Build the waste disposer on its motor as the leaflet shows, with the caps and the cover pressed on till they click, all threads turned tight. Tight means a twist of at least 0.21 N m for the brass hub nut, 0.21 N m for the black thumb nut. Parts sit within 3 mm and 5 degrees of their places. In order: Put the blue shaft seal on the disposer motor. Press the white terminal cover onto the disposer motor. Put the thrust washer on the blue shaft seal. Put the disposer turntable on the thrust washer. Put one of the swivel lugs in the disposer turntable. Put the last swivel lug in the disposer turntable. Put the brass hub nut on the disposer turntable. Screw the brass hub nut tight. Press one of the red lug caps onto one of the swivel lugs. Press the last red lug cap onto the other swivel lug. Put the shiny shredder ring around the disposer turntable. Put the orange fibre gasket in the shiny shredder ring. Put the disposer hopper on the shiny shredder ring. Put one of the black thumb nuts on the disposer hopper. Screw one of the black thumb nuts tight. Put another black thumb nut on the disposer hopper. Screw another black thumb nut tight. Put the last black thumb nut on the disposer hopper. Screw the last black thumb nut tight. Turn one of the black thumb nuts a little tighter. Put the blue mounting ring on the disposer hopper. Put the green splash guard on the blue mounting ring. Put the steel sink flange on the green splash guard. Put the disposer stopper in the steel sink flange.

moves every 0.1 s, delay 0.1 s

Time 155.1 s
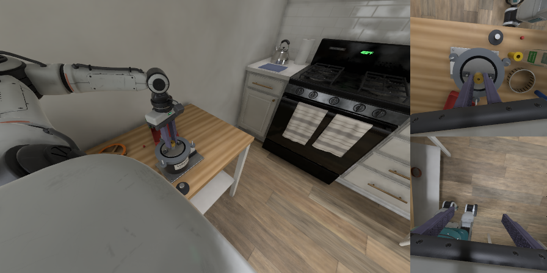C542 R582552237500600500571500429128e609496167 L468601355500600500447500415025e402523321 E545542

L501499499500554500500
L501499499500553500500
L501499499500553500500
L501499499500553500500
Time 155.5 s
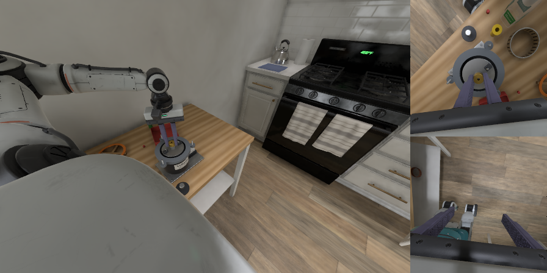C542 R582552237500600500571500429128e609496167 L468602355500600500400500490025e402523321 E545542

L501499499500553500500
L501499499500553501500
L500499499500550501500
L500499499500531500500
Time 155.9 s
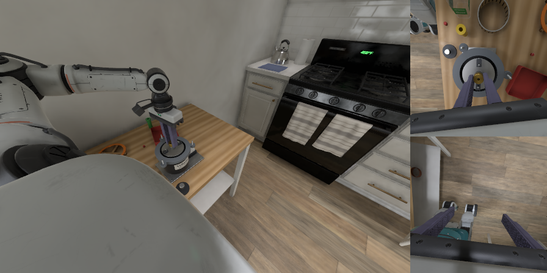C542 R582552237500600500571500429128e609496167 L469602355500600500418500558025e402523322 E545542

hold
hold
L500499499500500500500
L500499499500500500510
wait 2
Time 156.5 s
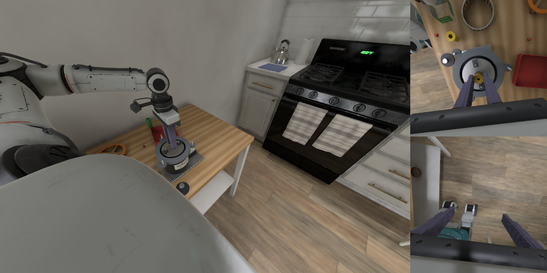C542 R582552237500600500571500429128e609496167 L469602355500600500437500578025e402523322 E545542

hold
hold
L500501500
L500501500500496500500
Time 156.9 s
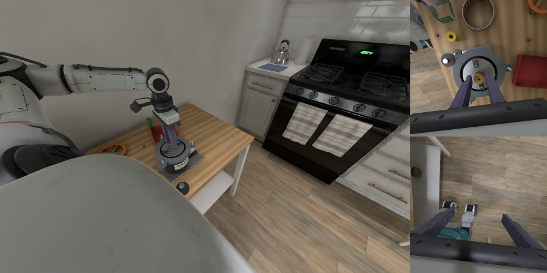C542 R582552237500600500571500429128e609496167 L469601354500600500437500578035e402523322 E545542

L500501500500478500500
L500500500500458500500
L500500500500448500500e499503500
L500500500500447500500
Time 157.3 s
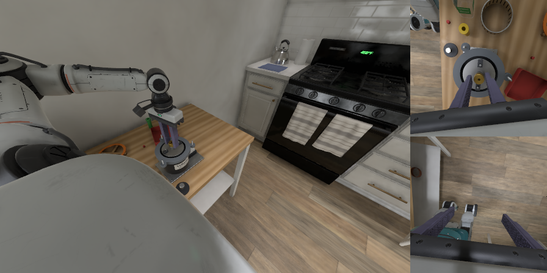C542 R582552237500600500571500429128e609496167 L468602354500600500410500544035e402523322 E545542

L500500500500447500500
L500500500500447500500
L500500500500447500500
L500500500500447500500
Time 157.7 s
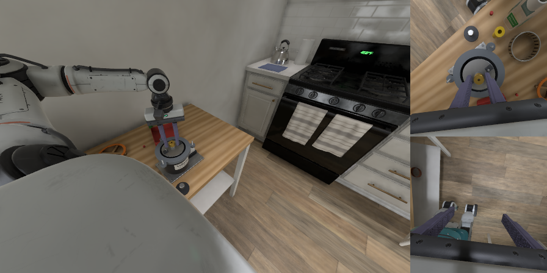C542 R582552237500600500571500429128e609496167 L469602354500600500406500465035e402524322 E545542

L500500500500447500500
L500500500500447500500
L500500500500447500500
L500500500500447500500
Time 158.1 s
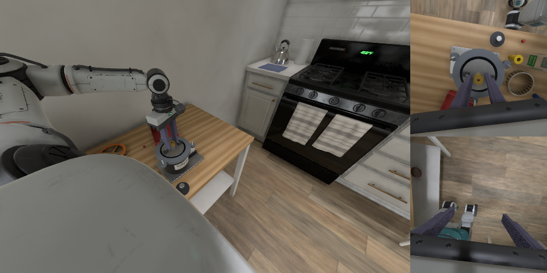C542 R582552237500600500571500429128e609496167 L469602354500600500461500408035e402523322 E545542

L500500500500447500500
L500500500500447500500
L500500500500446500500
L500500500500446500500
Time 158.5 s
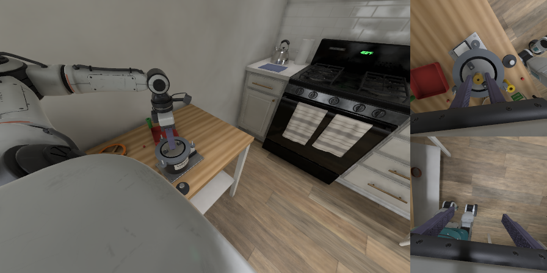C542 R582552237500600500571500429128e609496167 L469602354500600500531500405035e402523322 E545542

L500500500500447499500
L500500500500447499500
L500500500500447500500
L500500500500447500500
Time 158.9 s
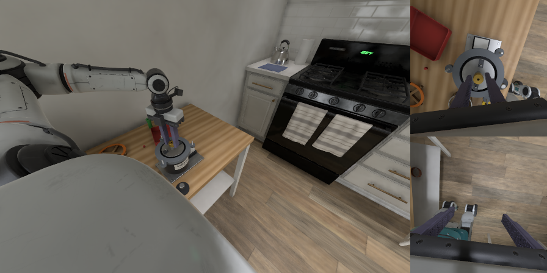C542 R582552237500600500571500429128e609496167 L468602354500600500594500467035e402522321 E545542

L500500500500447500500
L500500500500447499500
L500500500500447499500
L500500499499447500500
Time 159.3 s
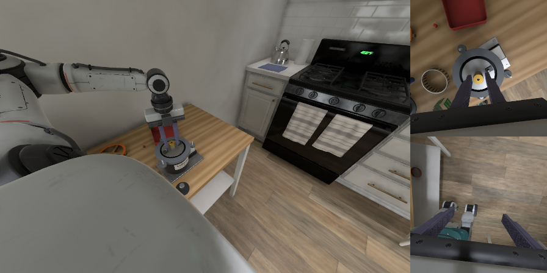C542 R582552237500600500571500429128e609496167 L468602355500600501589500546035e402522321 E545542

L500500500500447500500
L500500500500447500500
L500500500500447499500
L500500500500451499500
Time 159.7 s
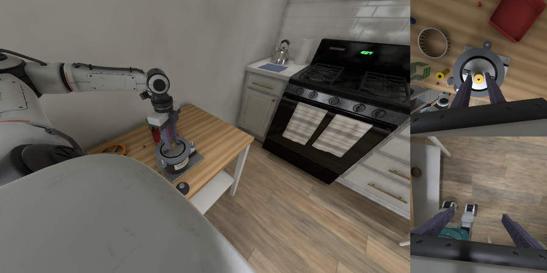C542 R582552237500600500571500429128e609496167 L468602354499600500537500593035e402522322 E545542

L500500500500470500500
L500500500500489500500
L500500500
hold
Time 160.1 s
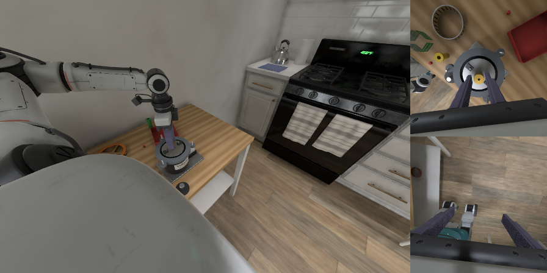C542 R582552237500600500571500429128e609496167 L468602354500600500490500599035e402521321 E545542

L500500500500501500465
hold
hold
hold
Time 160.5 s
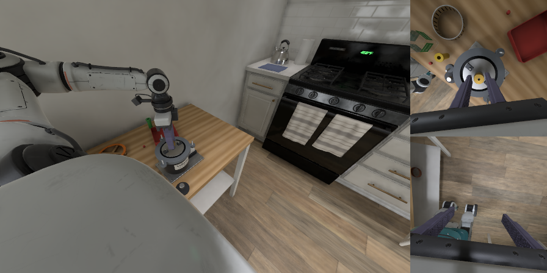C542 R582552237500600500571500429128e609496167 L468602354500600500491500600035e402521321 E545542

L500500499500500500500
hold
L500500499500504500500
L500500499500522500500
L501500499500542500500
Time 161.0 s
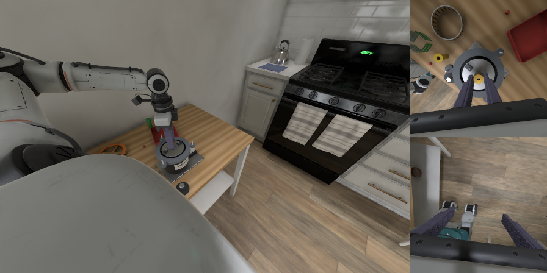C542 R582552237500600500571500429128e609496167 L468602355500600500493500600026e402521321 E545542

L501500499500552501500
L501500499500554501500
L501500499500554500500
L501500499500554500500
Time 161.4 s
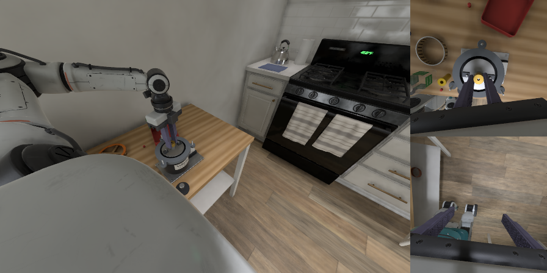C542 R582552237500600500571500429128e609496167 L468602355500600500551500586025e402521321 E545542

L501500499500554500500
L501500499500554500500e499506500
L501500499500554501500
L501500500500553501500
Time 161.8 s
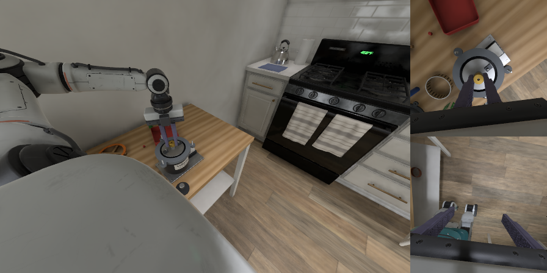C542 R582552237500600500571500429128e609496167 L468602354500600500599500511025e402522321 E545542

L501500500500553501500
L501499499500554501500
L501499499500554500500
L501499499500554500500
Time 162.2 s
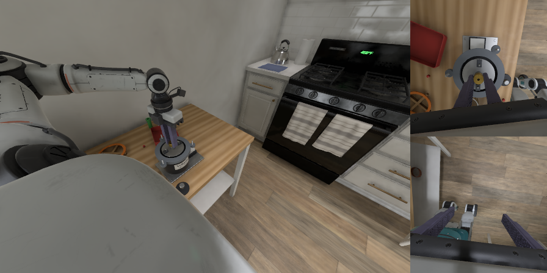C542 R582552237500600500571500429128e609496167 L468602354500600500577500436025e402523321 E545542

L501499500500554500500
L501499500500553500500
L501499499500553500500
L501499499501553500500
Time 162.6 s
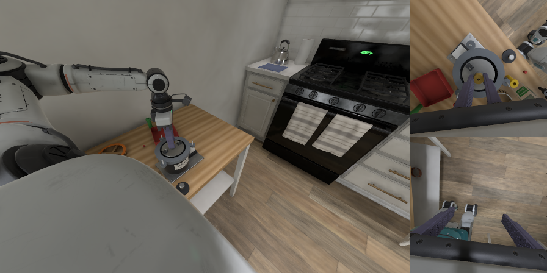C542 R582552237500600500571500429128e609496167 L468602355500600500516500401025e402523321 E545542

L501499499501554500500
L501499499500554500500
L501499499500553500500
L501499499500553500500
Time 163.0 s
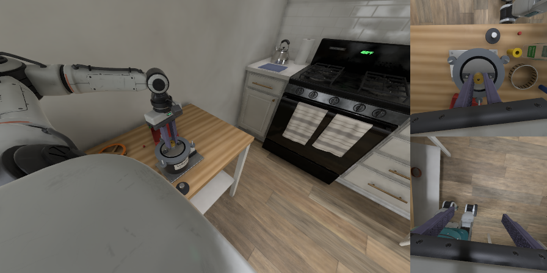C542 R582552237500600500571500429128e609496167 L468602354500600500431500428025e402523321 E545542

L501499499500553500500
L501499499501553500500
L501499499501553500500
L501499499500553500500
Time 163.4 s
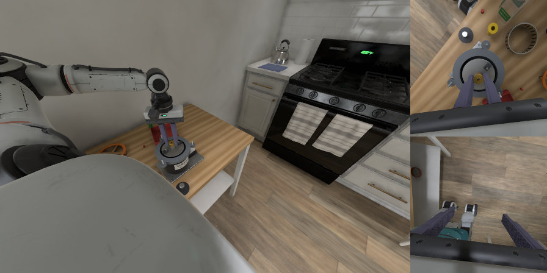C542 R582552237500600500571500429128e609496167 L468602354500600500401500490025e402523321 E545542

L501499499500553501500
L501499499500550501500
L501499499500531500500
hold
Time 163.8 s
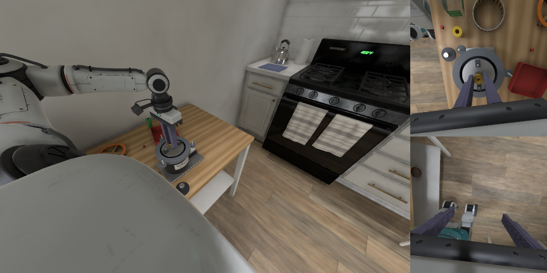C542 R582552237500600500571500429128e609496167 L468602354500600500430500571025e402524321 E545542

L501499499500502500500
hold
hold
L501499499500499500510
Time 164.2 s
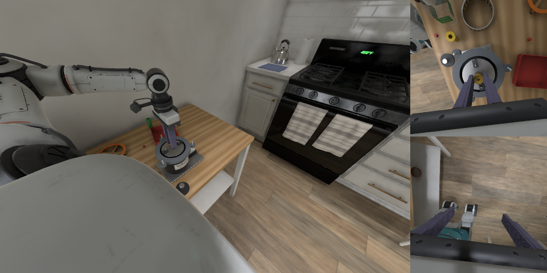C542 R582552237500600500571500429128e609496167 L468602354500600500437500578025e402524321 E545542

hold
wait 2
L500499500
hold
hold
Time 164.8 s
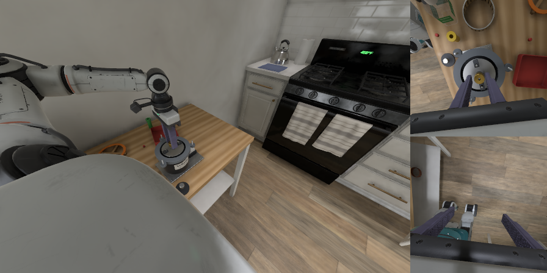C542 R582552237500600500571500429128e608496167 L469602354500600500437500578035e402524322 E545542

hold
L500501500500496500500
L500501500500477500500
L500500500500457500500
L500500500500449500500
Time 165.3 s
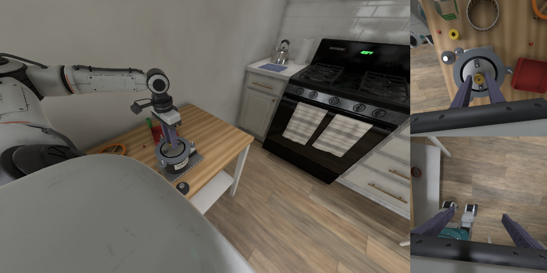C542 R582552237500600500571500429128e609496167 L468602354500600500426500567035e402524322 E545542

L500500500500447500500
L500500500500447500500
L500500500500447500500
L500500500500447500500
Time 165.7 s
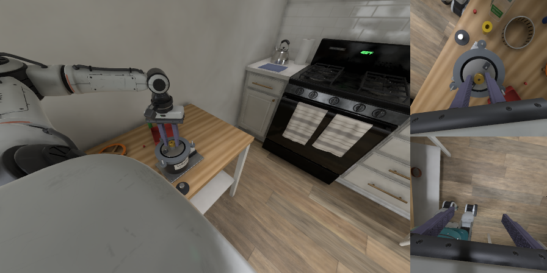C542 R582552237500600500571500429128e609496167 L469602354500600500400500494035e402523322 E545542

L500500500500447500500
L500500500500447500500
L500500500500447500500
L500500500500447500500
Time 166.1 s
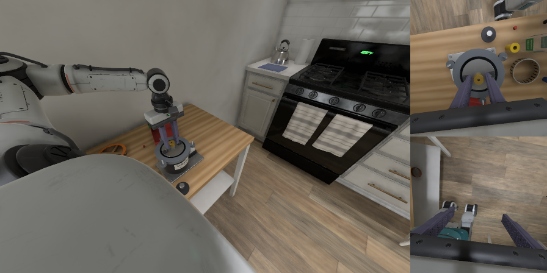C542 R582552237500600500571500429128e609496167 L469602354500600500436500423035e402523322 E545542

L500500500500447500500
L500500500500447500500
L500500500500447500500
L500500500500447500500
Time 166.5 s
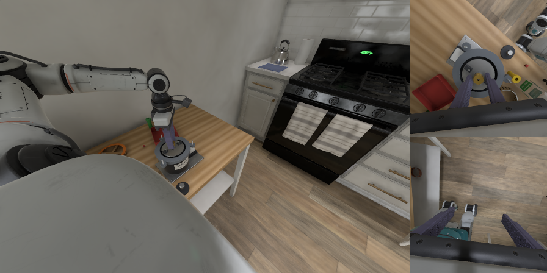C542 R582552237500600500571500429128e609496167 L469602354500600500512500401035e402523322 E545542

L500500500500447499500
L500500500500447499500e499501499
L500500499500447500500
L500500500500447500500
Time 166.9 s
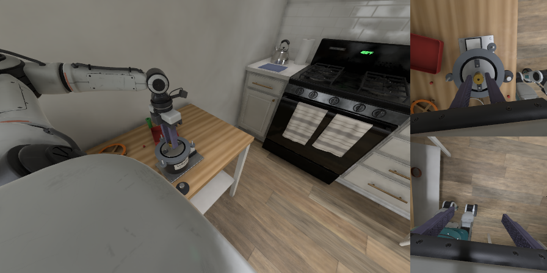C542 R582552237500600500571500429128e608496167 L468602354500600500580500440035e402522321 E545542

L500500500500447500500
L500500500500446500500
L500500500500447499500
L500500500500447499500
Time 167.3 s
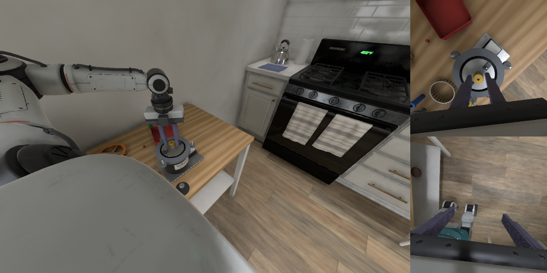C542 R582552237500600500571500429128e609496167 L468602354499600500598500518035e402523322 E545542

L500500500500447500500
L500500500500447500500
L500500500500447499500
L500500500500447499500
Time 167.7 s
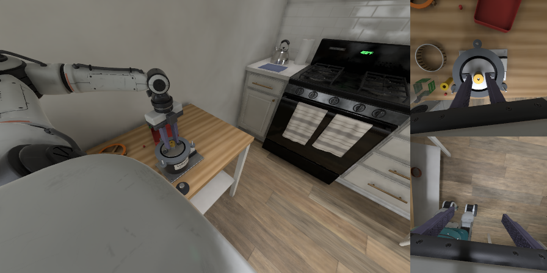C542 R582552237500600500571500429128e609496167 L468602354499600500555500584035e402522322 E545542

L500500500500450500500
L500500500500469500500
hold
hold
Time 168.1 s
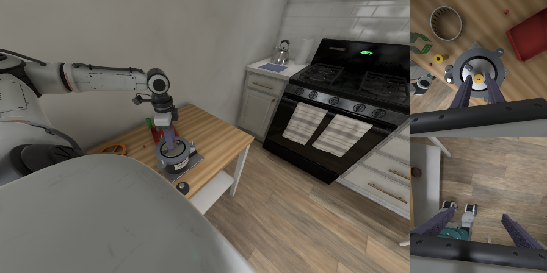C542 R582552237500600500571500429128e609496167 L468602354500600500493500600035e402522322 E545542

L501500500500500500500
hold
hold
L499500500500500500465
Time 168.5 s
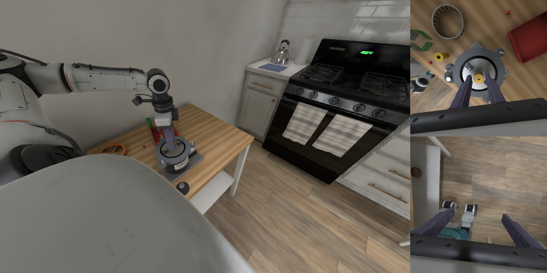C542 R582552237500600500571500429128e609496167 L469602354500600500490500599035e402522322 E545542

hold
hold
hold
hold
